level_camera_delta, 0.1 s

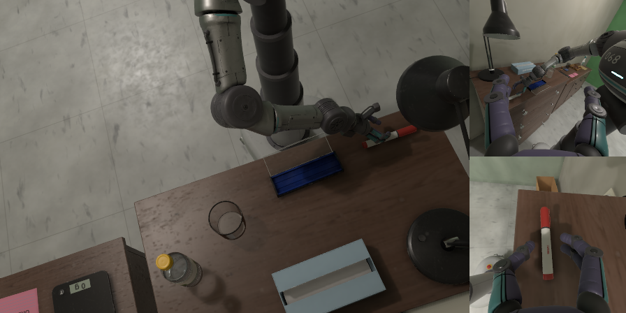R 175 1051 453, 73 68 7, 28 -20 -94, 30, tips 0 -21 96, 8 20 97, -8 20 97. L 217 763 755, -51 9 -85, -85 -19 49, 83, tips 0 50 96, 8 -49 97, -8 -49 97. Camera 1114, -16 92 36, 99 17 0

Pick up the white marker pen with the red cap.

R502505500499500501501t500500500i500500500m500500500 L500500500
